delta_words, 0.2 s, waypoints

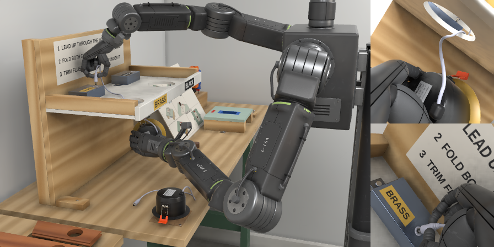R -267 247 1326, -1 100 6, -100 -2 7, 2, tips 15 28 89, 16 47 92, 5 38 53, -8 35 47, -19 35 43. L -110 411 1280, -10 14 99, 98 17 7, 77, tips 12 4 104, 17 -88 104, 3 -83 107, -10 -83 102, -23 -83 88. Base. Camera 588, 0 28 96, 100 1 0

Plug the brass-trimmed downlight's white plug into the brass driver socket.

R left 2 down 5 away 1 tipaway 0 close 1t501506497i501493496m500499500r500499501l500499501 L right 1 tipaway 0 close 14t501470499i499525504m501513500r500500500l500500500 B500500500
